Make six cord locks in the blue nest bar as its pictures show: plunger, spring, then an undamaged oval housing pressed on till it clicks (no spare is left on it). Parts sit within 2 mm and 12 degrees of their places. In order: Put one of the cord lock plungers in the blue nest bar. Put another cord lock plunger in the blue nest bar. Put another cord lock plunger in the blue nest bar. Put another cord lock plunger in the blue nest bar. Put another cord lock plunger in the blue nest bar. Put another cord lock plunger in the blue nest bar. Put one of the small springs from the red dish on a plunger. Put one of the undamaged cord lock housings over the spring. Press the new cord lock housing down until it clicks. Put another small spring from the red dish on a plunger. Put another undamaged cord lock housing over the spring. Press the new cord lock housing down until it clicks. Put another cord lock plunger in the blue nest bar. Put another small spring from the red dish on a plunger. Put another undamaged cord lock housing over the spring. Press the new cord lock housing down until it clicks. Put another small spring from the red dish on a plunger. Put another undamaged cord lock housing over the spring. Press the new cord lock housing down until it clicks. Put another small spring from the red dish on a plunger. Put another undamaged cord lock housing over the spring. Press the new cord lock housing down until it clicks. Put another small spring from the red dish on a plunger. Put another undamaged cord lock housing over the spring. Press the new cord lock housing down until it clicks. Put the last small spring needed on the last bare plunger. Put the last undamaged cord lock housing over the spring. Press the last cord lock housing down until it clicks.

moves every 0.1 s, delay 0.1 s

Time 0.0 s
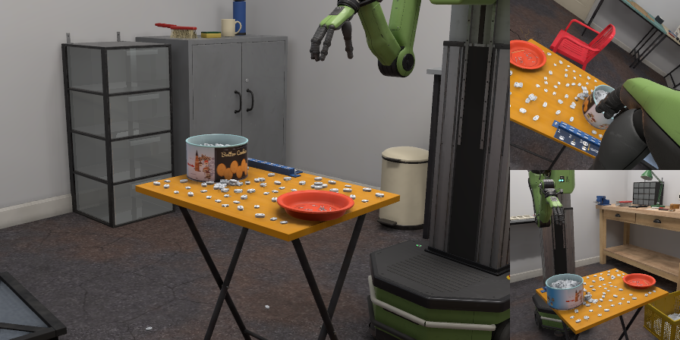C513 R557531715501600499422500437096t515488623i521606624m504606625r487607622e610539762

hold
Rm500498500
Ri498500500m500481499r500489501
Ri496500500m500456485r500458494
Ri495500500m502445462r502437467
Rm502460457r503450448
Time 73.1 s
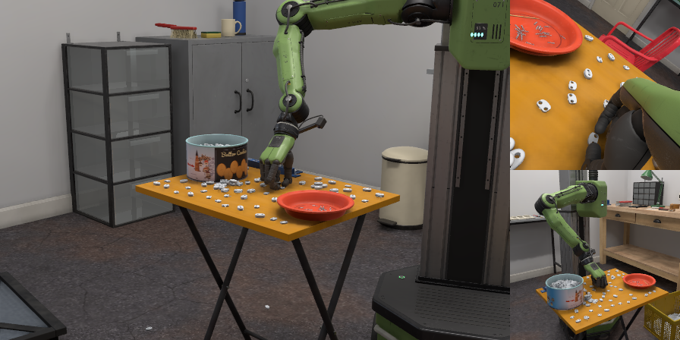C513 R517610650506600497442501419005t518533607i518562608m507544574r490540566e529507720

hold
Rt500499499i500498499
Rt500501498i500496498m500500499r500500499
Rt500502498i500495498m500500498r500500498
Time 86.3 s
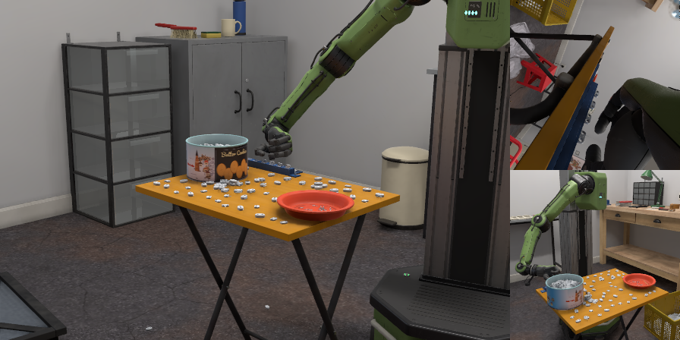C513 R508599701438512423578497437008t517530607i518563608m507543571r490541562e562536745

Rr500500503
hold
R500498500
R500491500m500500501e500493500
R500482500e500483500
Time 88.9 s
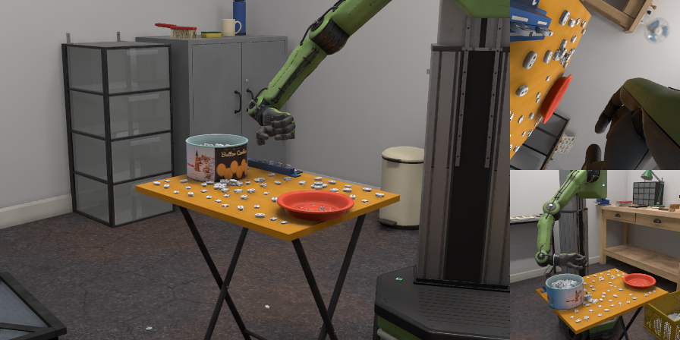C513 R511580662461512409592496460008t517530607i518563608m506543574r490540566e552517719

B500500562
B500500552
B500500539
R500500501 B500500525
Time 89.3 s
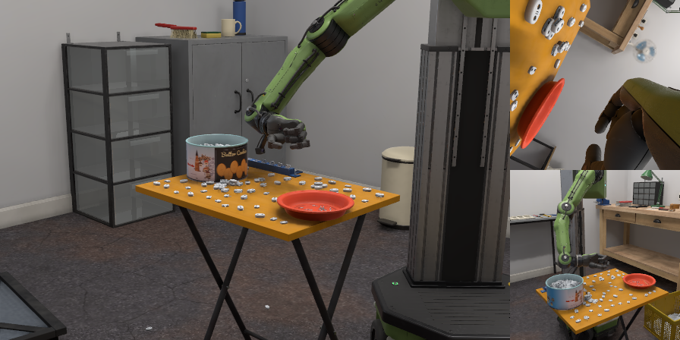C513 R520580636478512403597496478008t517530607i518563608m506543574r490540566e549517700

R499500501
R499500502
hold
hold
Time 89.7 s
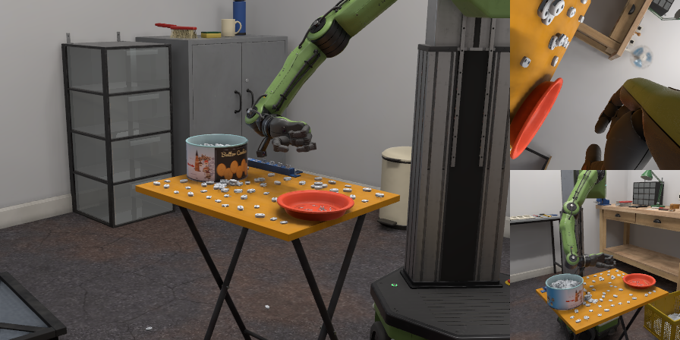C513 R522580630482512402598497482008t517530607i518563608m506543574r490540566e549517695

hold
R499500499501500499500i500500499
R495500495505501496500t500498500i500502500
R490501489510503492500i500502500
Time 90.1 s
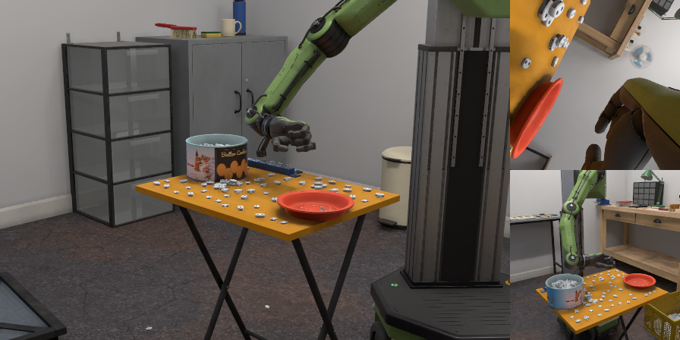C513 R522580631482513402598496481008t517530607i518563608m506543574r490540566e549517695

R485502484516506487500i500502500
R482502481520508483500
R481502481521510481500
R482501482521512481500
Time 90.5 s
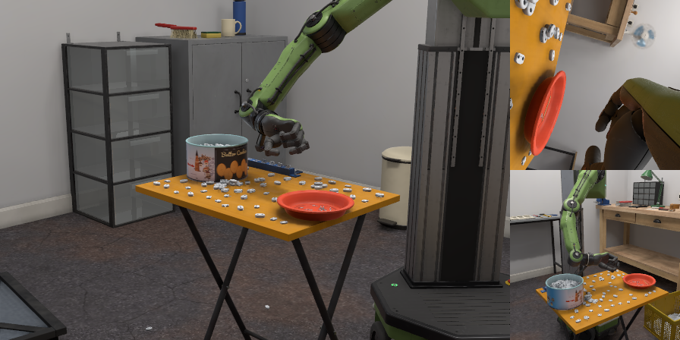C513 R516582625480536409595483472011t517529607i518565608m506543574r490540566e545513693

R483500483520513481500
R484498484519515481500
R485497485519516482500
R487496486518516483500
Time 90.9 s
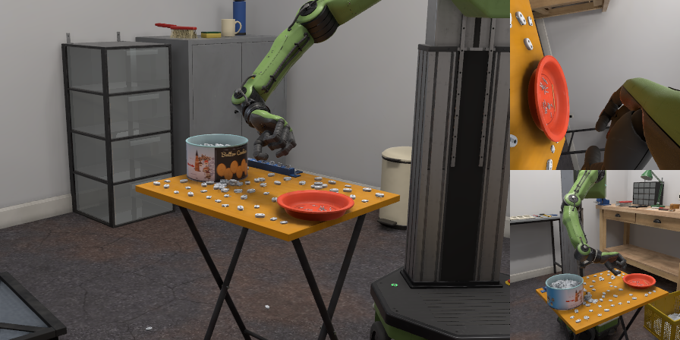C513 R509583618479566428580470448011t517528607i518566608m506543574r490540566e540506691

R489494487518517483500
R489492488518519483500
R490491489517520484500
R492490491516520484500
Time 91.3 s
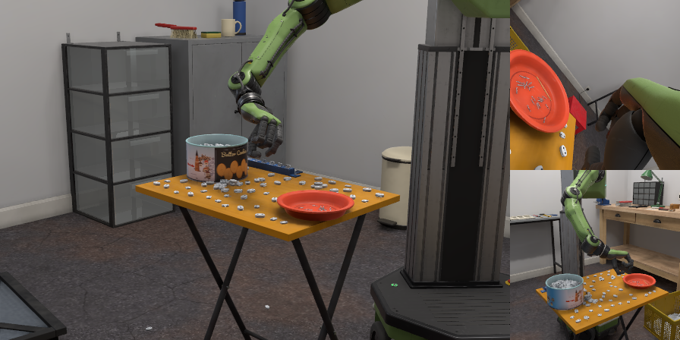C513 R504581614483587454555469422011t517528607i518566608m506543574r490540566e535497688

R494489492516521485500
R495489492516521486500
R497488492515522487500
R497489493515522487500
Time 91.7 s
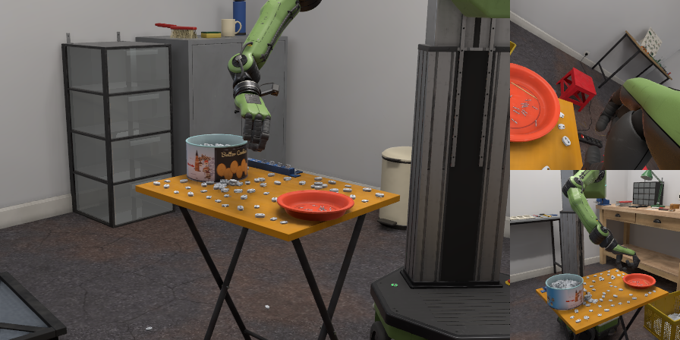C513 R501577611494598479523481404011t517528607i518566608m506543574r490540566e530485683

R499491494512519490500
R500493495509515493500
R500496497505508496500
hold
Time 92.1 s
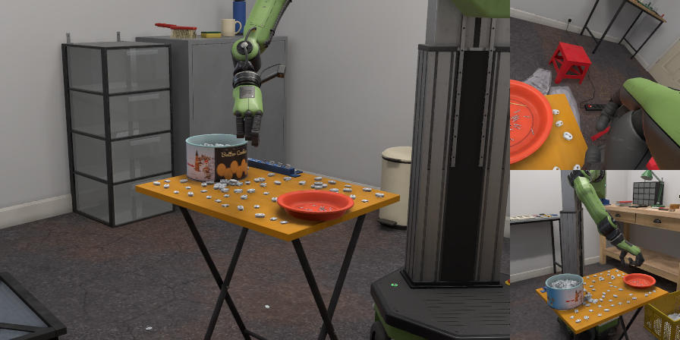C513 R501574609506600497494497400011t517528607i518566608m506543574r490540566e528475675

hold
R500500500500500500500
hold
R501504500e500504500
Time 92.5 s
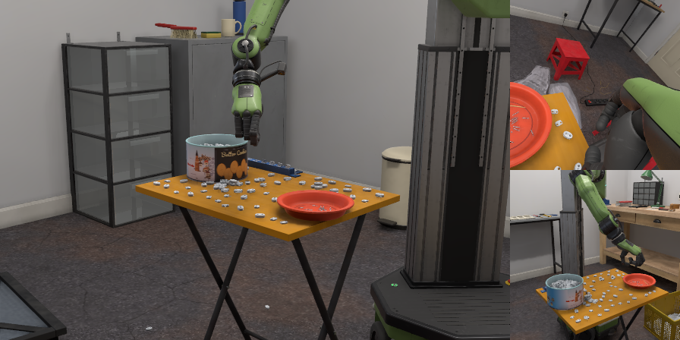C513 R501573609507600498491499400011t517528607i518566608m506543574r490540566e527474674

R500510500e500511500
R500518500e500518500
R499524500e500523502
R500528500e500526504
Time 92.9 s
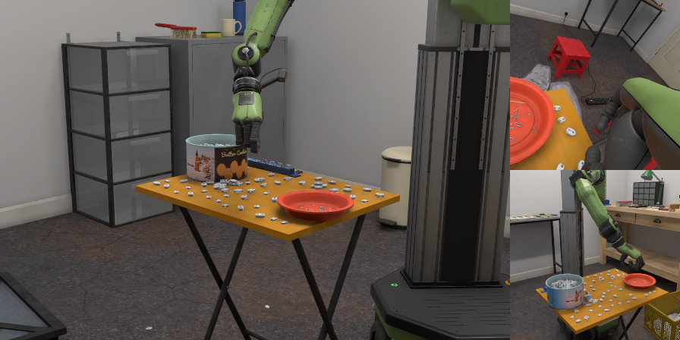C513 R501579609507600498491499400011t517528607i518566608m506543574r490540566e527478674

R500529499e500526504
R499527499e500525502
R499524498e500522500
R499524498e500523500
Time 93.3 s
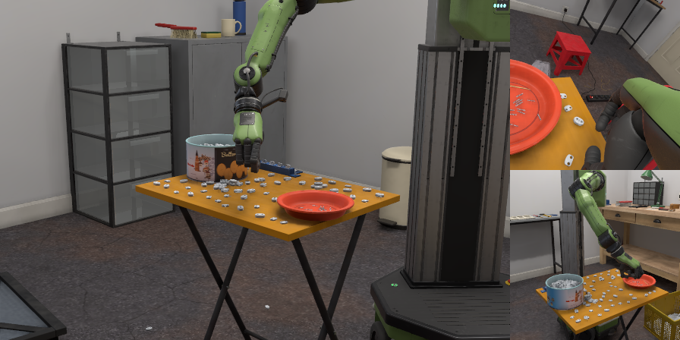C513 R501590610506600498491498400011t517528607i518566608m506543574r490540566e528489675

R499524498e500522500
R499524499e500523500
R499523499e500522500
R499520499e500520498
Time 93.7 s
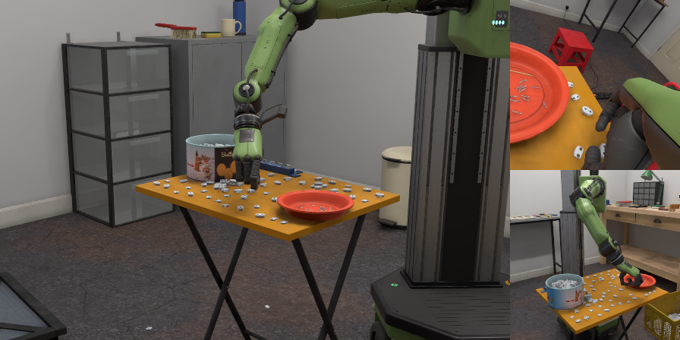C513 R501600610507600498491499400011t517528607i518566608m506543574r490540566e528499674

R499513498e500514497
hold
hold
hold
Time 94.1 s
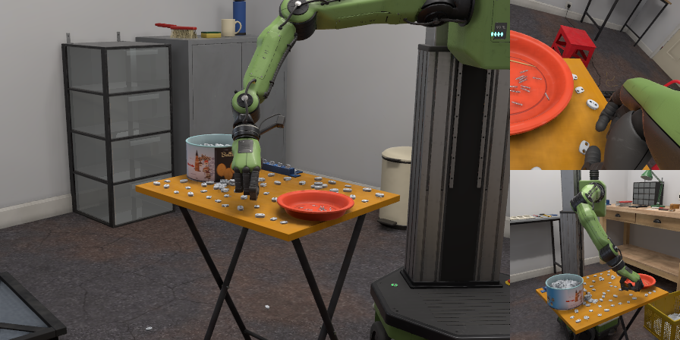C513 R500604609507600499492499400011t517528607i518566608m506543574r490540566e527505673

R501500501
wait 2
R501500501
R501501501
hold
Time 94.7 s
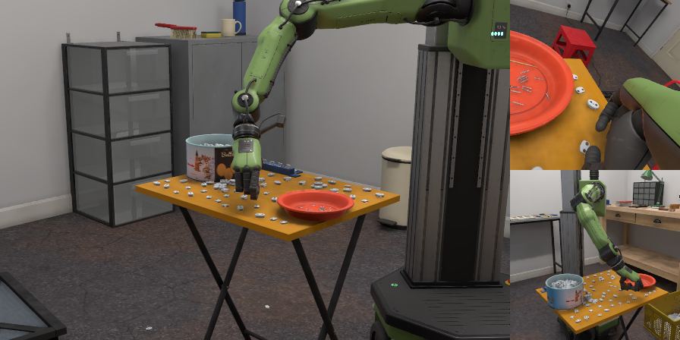C513 R501604609507600499492499400011t517528607i518566608m506543574r490540566e527504674

R501500500
hold
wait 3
R500503500
R500509500e500510501
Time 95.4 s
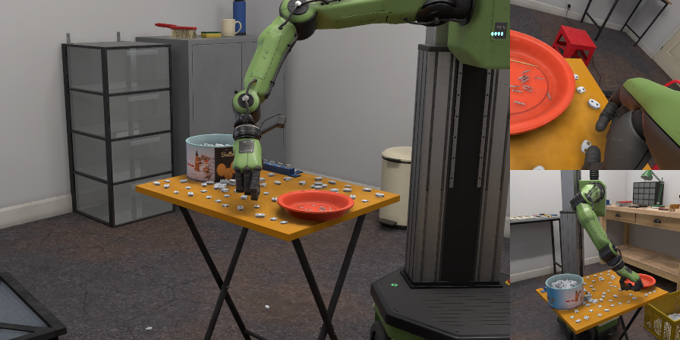C513 R501605609507600499492499400011t517528607i518566608m506543574r490540566e527505674

R500515500e500516501
R500516500e500516500
R500510500e500510500
hold
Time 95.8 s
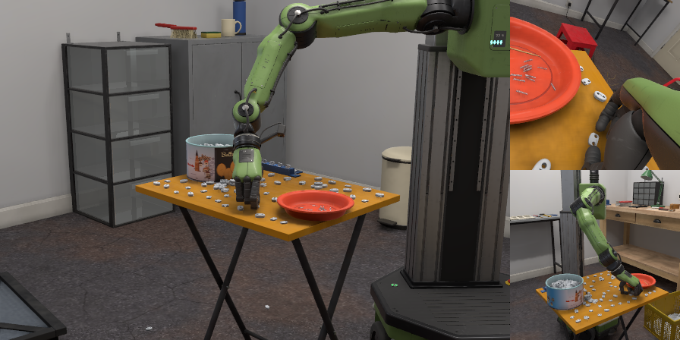C513 R501610609507600498491499400011t517529606i518566608m506543574r490540566e527510674

hold
R500500500500500499500t501501500i500499500
R500499500t500505500i500495500
hold
Ri501495500
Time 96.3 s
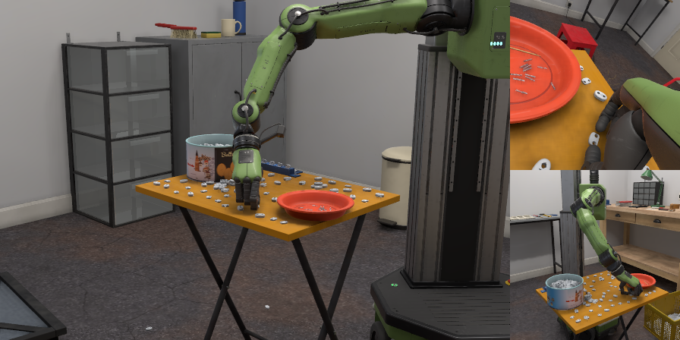C513 R501610609508600498491499400009t518530606i518564608m506543574r490540566e527511674

Ri500497500
Rt500501500i500498500
Rt501500498i501497498
Rt501507496i502491495m500500498r500500497
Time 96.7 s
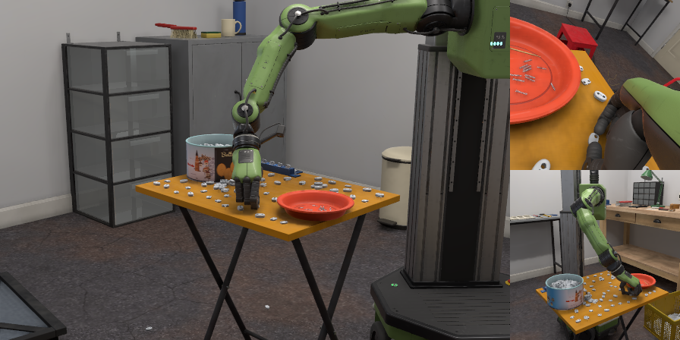C513 R501610609508600498492499400004t517533607i518560608m506543574r490540566e527511674

Rm500500497
Rt501509496i501491496m500500497r500500497
Rt501510495i501490495m500500497r500500497
Rt501511495i502489495m500500497
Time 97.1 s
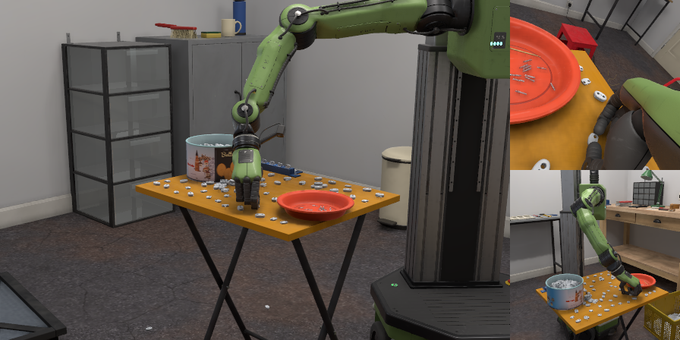C513 R501610609508600498492499400004t518533606i519559607m506543571r490541563e527511674

Rt501510495m500500497r500500497
Rt501509495i502491495m500500497r500500497
R501500501t501507496i501493496m500500497
R501496501t500506497i500494497m500500497r500501497
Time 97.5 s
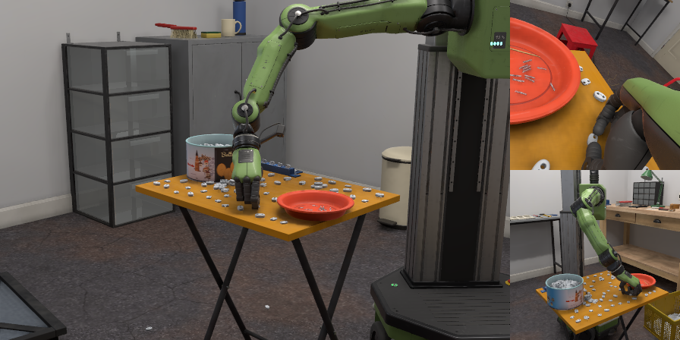C513 R501610609508600498492499400003t518533607i519559608m506543568r490541559e527510674

R500490500t500505497m500500497e500490500
R500482500m500501498e500483499
R501475500t500504498i501495498r500501499e500477498
R501470501m500502499e500474496
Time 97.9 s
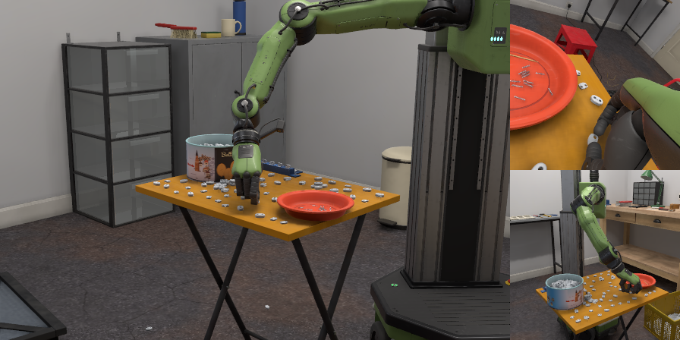C513 R501606609508600498492499400004t518533607i518559608m506543564r490542557e527506674

R501472501500500500500i501496498m500501500e500475497
R501474501r500500501e500476499
R502475501t500503498m500500501e500477499
R502475501m500499502r500500502e500477499
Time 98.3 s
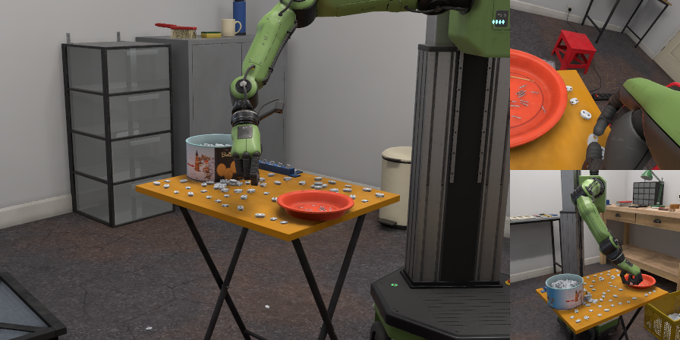C513 R501595609510600499492500400004t517533607i518559608m506545563r490542556e527496673

R502475501i500497498e500477500
R501476502t500502498m500499502e500478500
R501479502r500499501e500479502
R501486501t501503498i501496498e500485503
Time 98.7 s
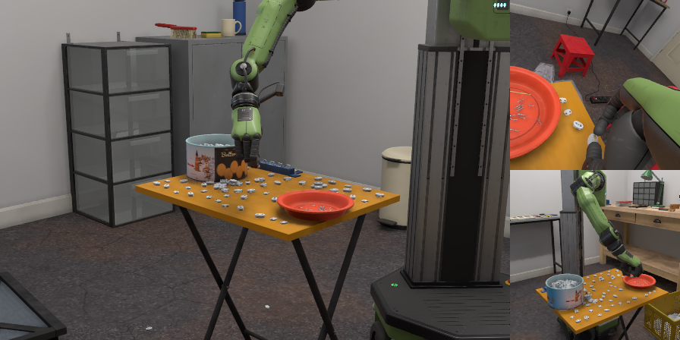C513 R501585609509600499492500400004t517533606i518559608m506544565r490542558e527486673

Ri501495498
R500499500t500504498m500501499r500501499
Rm500501498
Rt500503498
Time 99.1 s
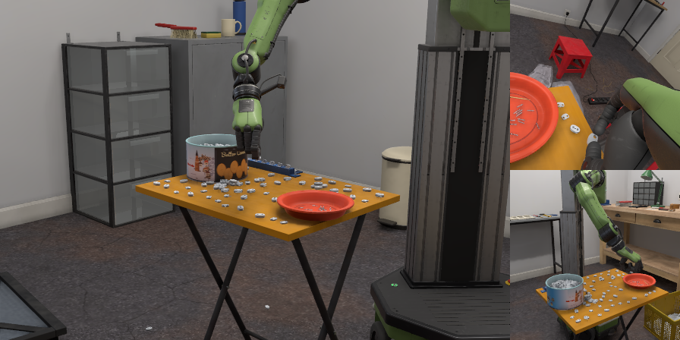C513 R501581609509600499492499400004t518533606i518559608m506544566r490542559e527482674

hold
B500500499
Ri501496498m500500501 B500500492
Rt500502499 B500500479
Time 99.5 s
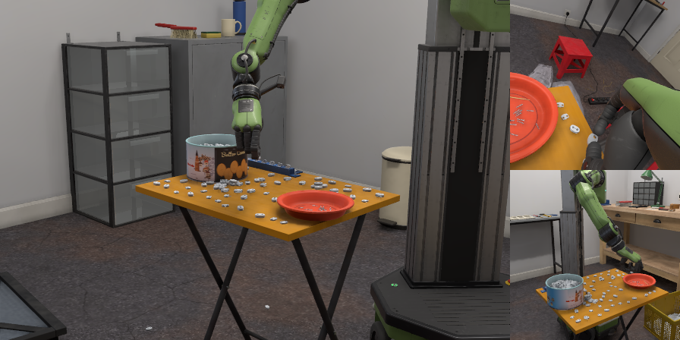C513 R501581609509600499492499400004t518533606i518559608m506545564r490543558e527482674

R500500501 B500500463
R499500502m500500501r500499501 B500500449
B500500439
B500500432
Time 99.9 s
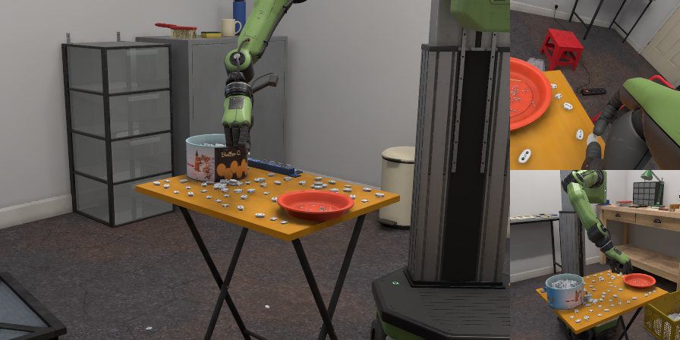C513 R493582625508600498482499402004t518533607i519559608m506545565r490542558e526482686

R500500501 B500500427
Rm500499501 B500500425
Rr500500501 B500500427
B500500431
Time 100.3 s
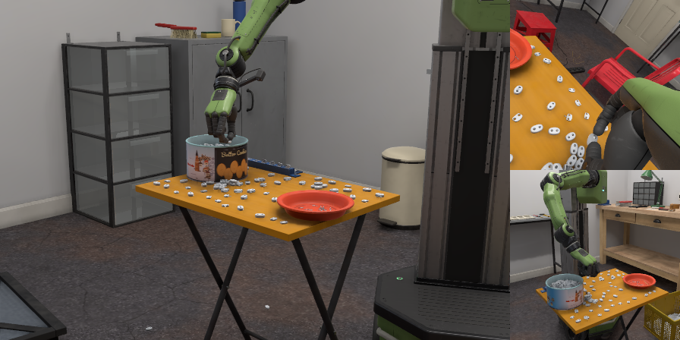C513 R482582660508600496462499408004t518533607i519559608m506544566r490542559e527482713

Ri500497498 B500500439
R501499499 B500500448
B500500461
B500500475
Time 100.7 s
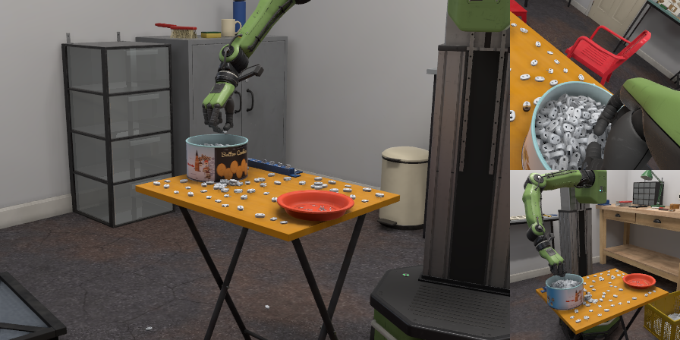C513 R479582693507600494446499416004t518533607i518559608m506544567r490542560e533482736

R500499498t500503498i501496498r500500499
R500499497m500501499
hold
Rm500501498r500501499
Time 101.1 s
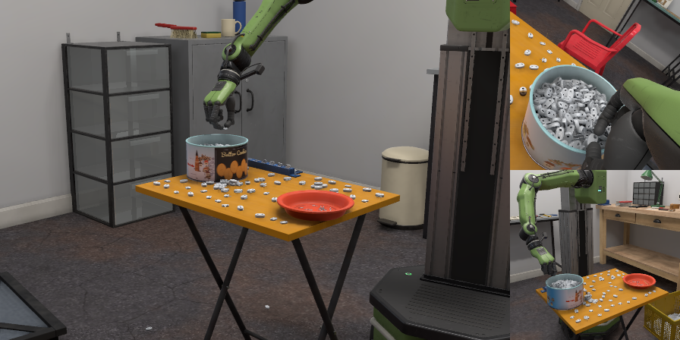C513 R479581700507600494442499419004t518533607i518559608m506544566r490542559e535482741

hold
hold
R500499500499498501500
R499498500499496502500
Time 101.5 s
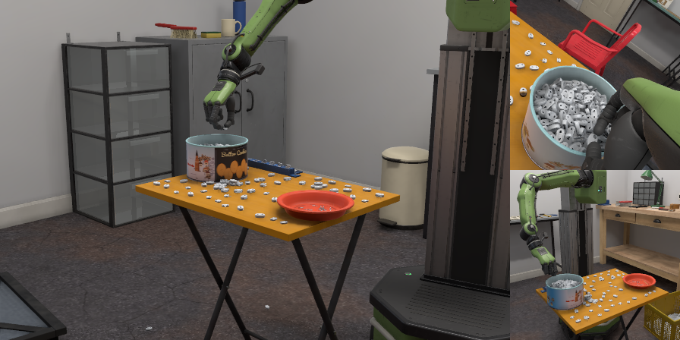C513 R479581699507600494442499419004t518533607i519559608m506545565r490543558e534482741

R499497501498494503500
R498496501497492503500
R498495501496491505500
R498495501496490506500
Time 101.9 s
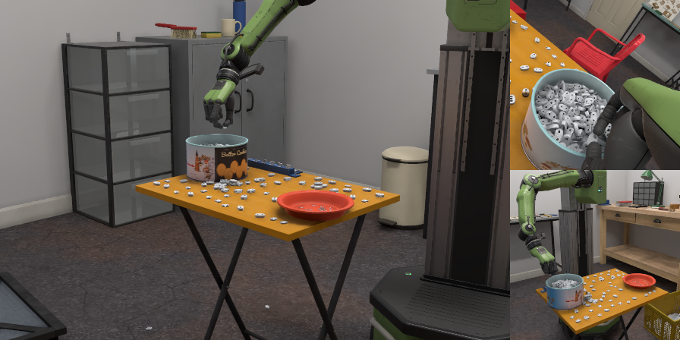C513 R478580700504600492449495414004t518533607i518559608m506545565r490543558e535484742

R499495502496489507500
R500497502496488507500
R501498503495489507500
R501498503495489507500
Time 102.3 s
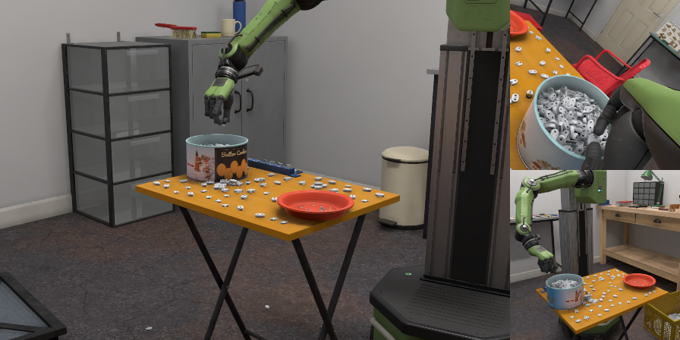C513 R477578700495599486465485408004t518533607i518559608m506545565r490543558e537487744

R502499504496490507500
R502499504496490508500
R503499504496490508500
R503499505496490508500
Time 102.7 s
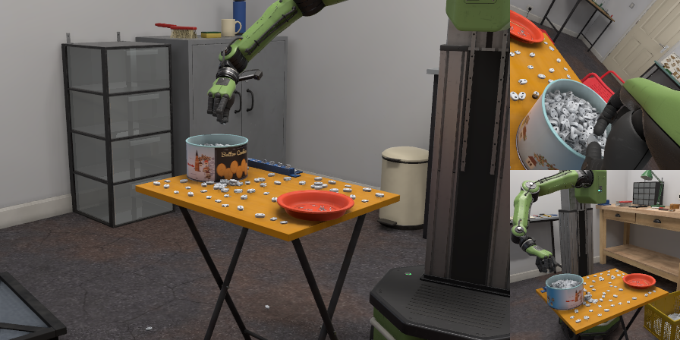C513 R477578701487597479481476405004t518533607i519559608m506545565r490543558e540491746

R504500505496490509500
R504500505496490509500
R504501505495491509500
R504501505495491509500
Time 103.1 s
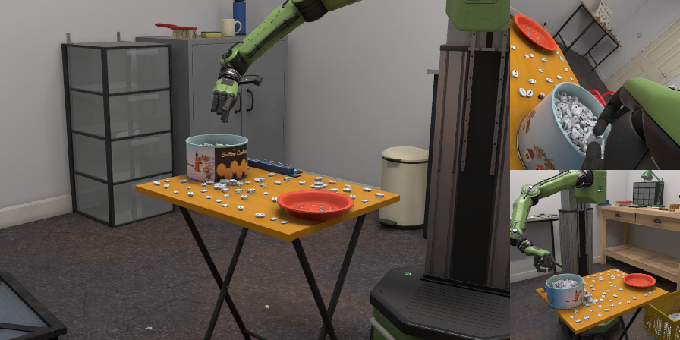C513 R479578703478593471499470405004t518533607i519559608m506545565r490543558e542495747

R505501505496491510500
R505501505496492510500
R507502505496493510500
R507503504496493510500
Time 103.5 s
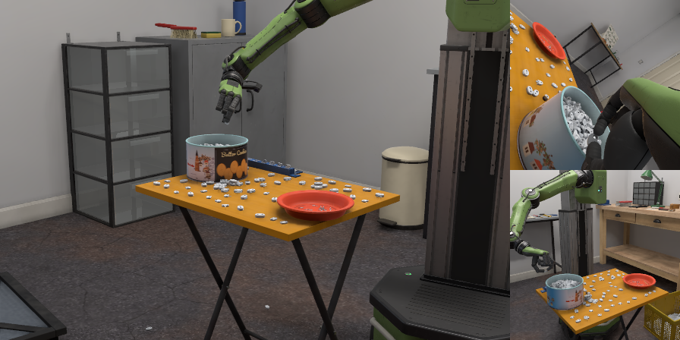C513 R480578705469587461516465408004t518533607i518559608m506545565r490543558e544500748

R507503503496493511500
R507504503496493511500
R507504503496494511500
R507504503496494511500
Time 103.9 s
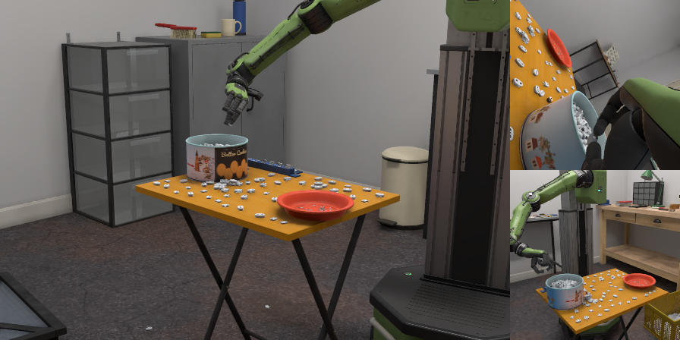C513 R483579706461579453531463412004t518533607i519559608m506545565r490543558e547504748

R508504502497494511500
R508505501497495512500
R508505501496495512500
R508504501496495511500
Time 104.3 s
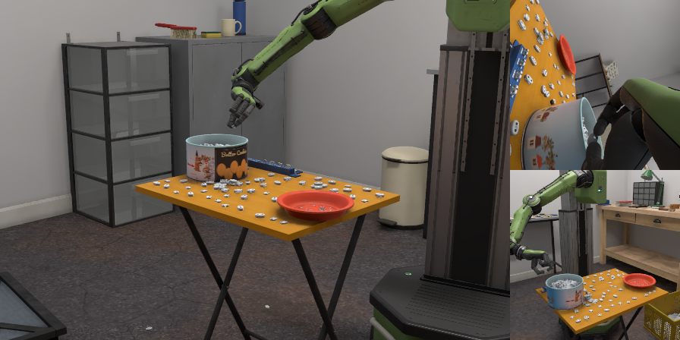C513 R485581707452569446544465417004t518533607i518559608m506545565r490543558e549509748

R508504500496496511500
R508504500496496512500
R509504500496496512500
R509504500497496512500
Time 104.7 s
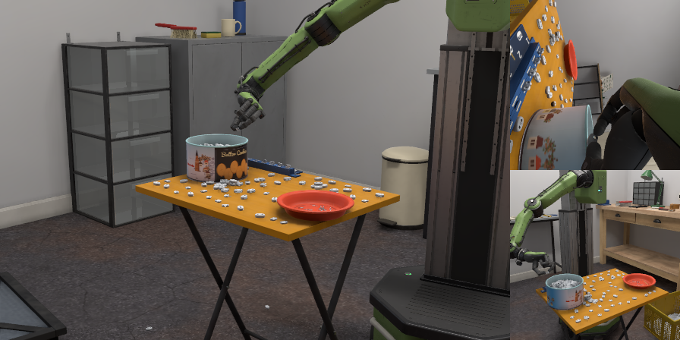C513 R489582707445557438555469422004t518533607i518559608m506545565r490543558e552513748

R510504500497496512500
R510504499496496512500
R510503499496497513500
R510503499496497513500
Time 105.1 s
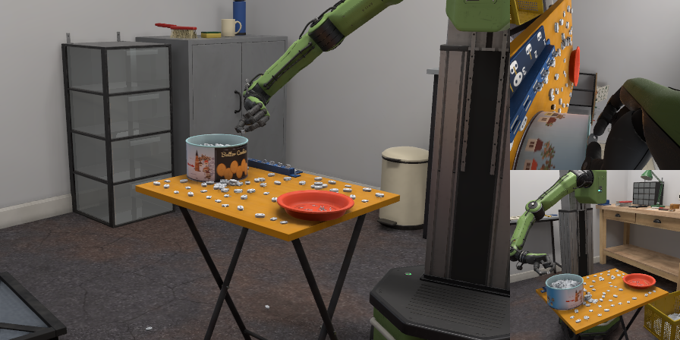C513 R492583706440543433564476427004t518533607i518559608m506545565r490543558e555517748

R510503500497497512500
R511503499497497512500
R511502499496498513500
R511502499496498512500
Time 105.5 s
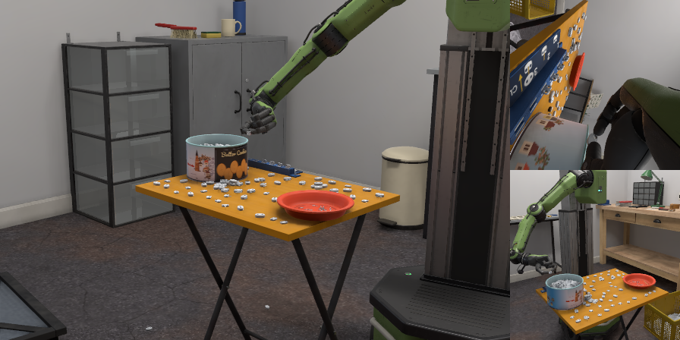C513 R496584706436528428571486431004t518533607i518559608m506545565r490543558e557521747

R510501499497498511500
R508500499497498509500
R506501499498499507500
R505500500499499505500
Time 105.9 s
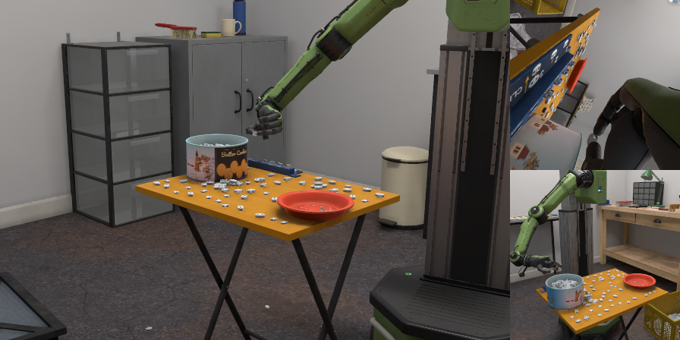C513 R501584705435513426574494434004t518533607i518559608m506545565r490543558e560524746

R503500500499499503500
hold
R500500500500500500500
R500500500
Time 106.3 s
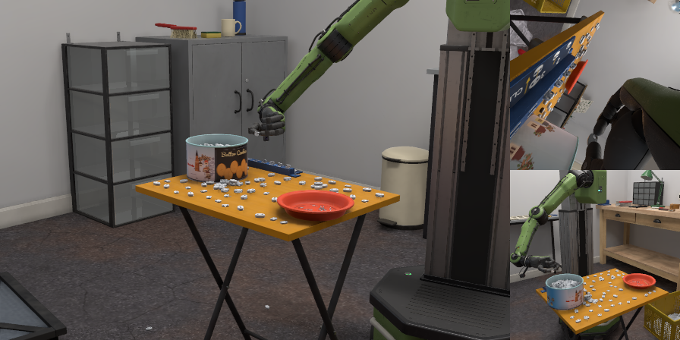C513 R502584705435509425575497434004t518533607i518559608m506545565r490543558e561524746

hold
R500505500e500505500
R500513500e500514500
R500522500e501521499
R499526500e501524499
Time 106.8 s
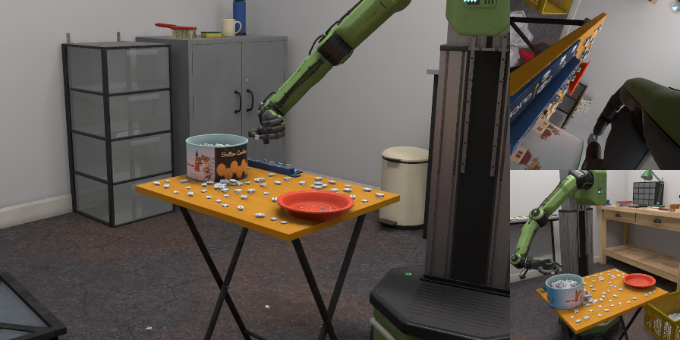C513 R502588705435509425575497434004t518533607i518559608m506545565r490543558e561527746

R499527500e501525499
R500523500e500523499
R500517500e499519500
hold
